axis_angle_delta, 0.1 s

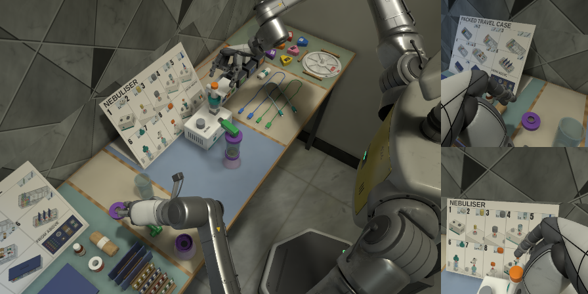R 624 -277 1098, 17 57 -80, 95 -31 -2, 45, tips 12 10 135, 16 95 137, 7 47 80, -11 43 71. L 677 218 1012, 32 -47 -82, -84 -55 0, 104, tips 9 10 133, 25 -108 136, 7 -112 135, -11 -44 71. Base. Camera 331 572 1915, 19 -56 -81, -94 -35 2

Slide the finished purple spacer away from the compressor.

right gripper: 7.3; thumb: -0.3 -2.0 -0.2; index: 0.0 1.7 -0.3; middle: -0.1 0.0 0.0; ring: 0.0 0.0 0.0
left position: 0.0 0.0 0.0; rotation: -1.00 -0.02 0.01 0.1; thumb: 0.0 0.0 0.1; index: 0.0 -0.5 -0.2; middle: 0.0 0.0 0.0; ring: 0.0 0.0 -0.1
base: 0.0 0.0 0.0
